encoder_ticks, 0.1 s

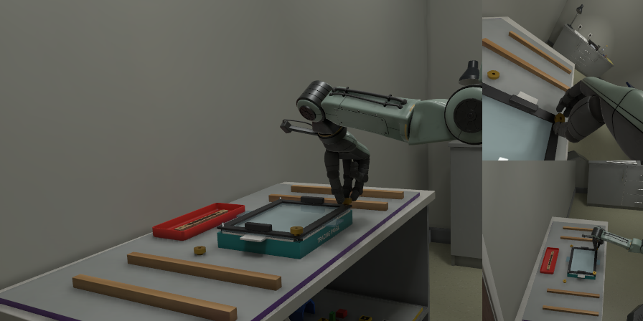R joints 31 24 77 -38 -99 83, 500 -400 86, 0 0 -100, -52 -86 0, 21, tips 19 37 148, 31 77 149, 7 77 149, -14 51 67. Torso joints 709. Base. Camera 451 879 370, 22 -96 -15, -97 -22 -6
2397,2323,2925,1617,921,2997,21,19,37,148,31,77,149,7,77,149,-14,51,67,709,0,0,2048

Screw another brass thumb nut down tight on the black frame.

2413,2258,3037,1651,1013,2791,28,19,33,148,31,79,149,7,80,149,-14,50,68,709,0,0,2048
